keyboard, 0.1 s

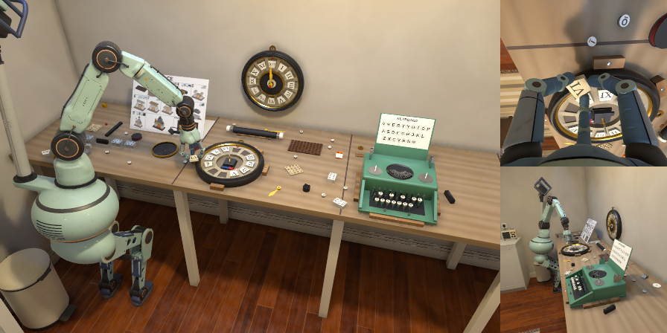R -277 1008 1428, 1 100 4, 75 -4 66, 29, tips 0 -24 147, 14 8 144, -23 15 147. Base. Camera 1858, -1 60 80, 100 2 0

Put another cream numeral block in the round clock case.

> d24 s14 e5 x15
